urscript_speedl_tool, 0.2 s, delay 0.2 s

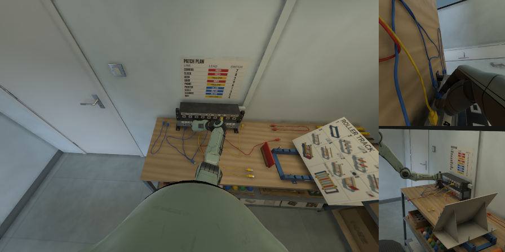R 55 817 657, -7 72 69, -100 -5 -5, 1, tips 21 43 149, 22 71 151, 8 54 76, -14 52 67. Base. Head 2 51. Camera 888, 0 78 63, 100 0 0

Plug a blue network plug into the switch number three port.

speedl(in_tool([-0.017, -0.010, 0.017, -0.21, -0.02, -0.27]), a=5)
rq_move(255)
set_thumb([0.003, 0.031, -0.020])
set_index([0.009, -0.025, -0.025])
set_middle([0.000, 0.000, 0.000])
set_ring([0.000, 0.000, 0.000])
set_base([0.000, 0.000, 0.00])
set_head([0.00, 0.00])
